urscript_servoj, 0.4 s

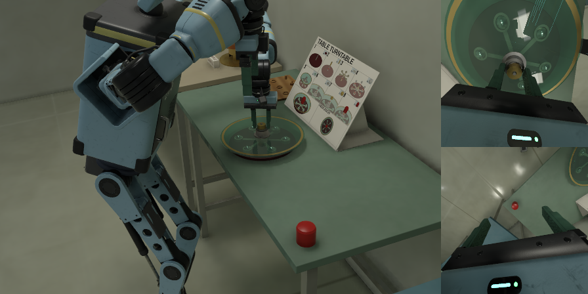R joints 145 57 -94 103 -63 112 -129, 397 -318 463, 0 0 -100, 0 100 0, 110. L joints 107 42 -115 124 -105 69 -6, 353 173 80, 0 0 -100, -100 1 0, 38. Torso joints 477. Base. Camera 575 -1496 976, -19 84 -50, 98 18 -7
servoj([2.5222, 1.0022, -1.6329, 1.8004, -1.0943, 1.9584, -2.2595]) # right
rq_move(0) # right
servoj([1.8607, 0.7302, -2.0158, 2.1699, -1.8348, 1.2072, -0.0972]) # left
rq_move(167) # left
set_torso([0.477])
set_base([0.000, 0.000, 0.0000])

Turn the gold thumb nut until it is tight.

servoj([1.8376, 0.7379, -1.9886, 2.1693, -1.8435, 1.2266, 0.2588]) # left
